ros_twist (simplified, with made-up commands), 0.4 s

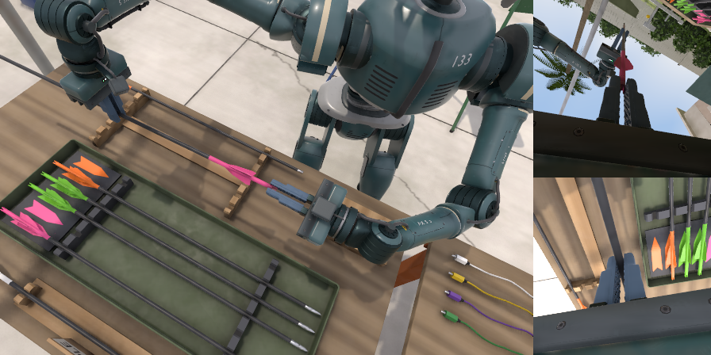R 292 -605 1017, 0 1 -100, 96 -30 0, 7. L 403 -246 1028, -30 -95 0, 92 -29 -27, 7. Base. Camera 664 -260 1517, -50 -1 -87, -17 98 9

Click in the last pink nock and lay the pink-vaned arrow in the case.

right_twist: {linear: {x: 0.000, y: 0.000, z: 0.000}, angular: {x: 0.00, y: 0.00, z: 0.00}}
right_gripper: {position: 0.000}
left_twist: {linear: {x: 0.001, y: 0.003, z: 0.001}, angular: {x: 0.00, y: 0.00, z: 0.00}}
left_gripper: {position: 0.020}
cmd_vel: {linear: {x: 0.000, y: 0.000}, angular: {z: 0.000}}
